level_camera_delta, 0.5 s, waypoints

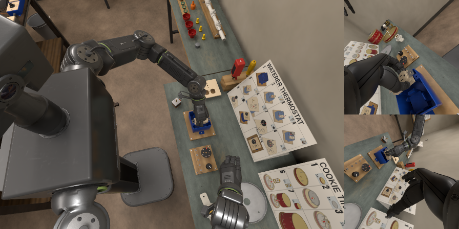R 169 639 50, 50 87 6, -12 0 99, 81, tips 13 -10 103, 18 89 104, 3 90 105, -11 90 102, -24 88 86. L 81 829 327, 1 100 1, -22 -1 98, 26, tips 13 -19 104, 20 -58 105, 5 -58 105, -9 -36 47, -18 -35 43. Base. Camera 953, -5 92 40, 100 6 0

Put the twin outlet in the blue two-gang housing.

R500500500500500500500t500500500i500500500m500500500r500500500l500500500 L500503501499502500485t502477493i498512496m500511496r500500500l501501501 B500500500
